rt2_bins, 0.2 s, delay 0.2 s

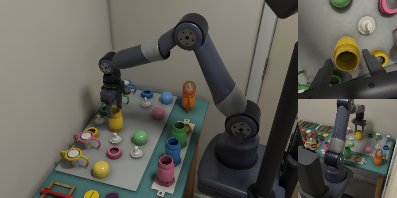R 561 55 109, 0 0 -100, 2 100 0, 61. Base. Camera -20 899 883, 37 -73 -58, -90 -44 -1

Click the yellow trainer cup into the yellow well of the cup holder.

0 128 128 128 128 128 128 114 128 128 128
